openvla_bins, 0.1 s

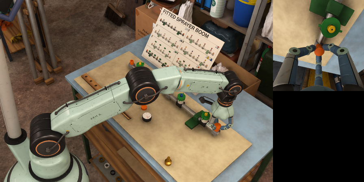R 350 149 1295, 0 70 71, 87 -36 35, 23, tips 0 -17 145, 18 11 146, -17 11 145. Base. Camera 1104, 0 -70 -71

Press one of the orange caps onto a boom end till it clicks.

128 128 127 128 128 128 14 128 128 128 128 128 128 128 128 128 128 128 128
